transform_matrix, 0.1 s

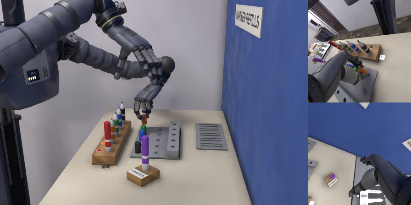R 580 -131 324, 0 0 -100, 100 0 0, 96, tips 15 -12 123, 21 106 124, 4 106 125, -13 107 122, -28 104 102. L 422 242 68, 0 0 -100, 43 90 0, 14, tips 15 -33 124, 24 -61 125, 7 -62 125, -9 -40 61, -21 -40 55. Base. Camera 945 -867 517, -38 87 -31, 92 39 -1
right matrix: 0.000 1.000 -0.001 0.580 1.000 0.000 0.000 -0.131 0.000 -0.001 -1.000 0.324; gripper: 0.096; thumb: 0.015 -0.012 0.123; index: 0.021 0.106 0.124; middle: 0.004 0.106 0.125; ring: -0.013 0.107 0.122; little: -0.028 0.104 0.102
left matrix: -0.902 0.432 -0.002 0.422 0.432 0.902 0.004 0.242 0.003 0.003 -1.000 0.068; gripper: 0.014; thumb: 0.015 -0.033 0.124; index: 0.024 -0.061 0.125; middle: 0.007 -0.062 0.125; ring: -0.009 -0.040 0.061; little: -0.021 -0.040 0.055
base: 0.000 0.000 0.000

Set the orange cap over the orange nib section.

left matrix: -0.901 0.433 -0.003 0.419 0.433 0.901 0.003 0.216 0.004 0.002 -1.000 0.104; gripper: 0.000; thumb: 0.016 -0.042 0.121; index: 0.023 -0.057 0.124; middle: 0.006 -0.057 0.123; ring: -0.010 -0.040 0.059; little: -0.021 -0.040 0.053
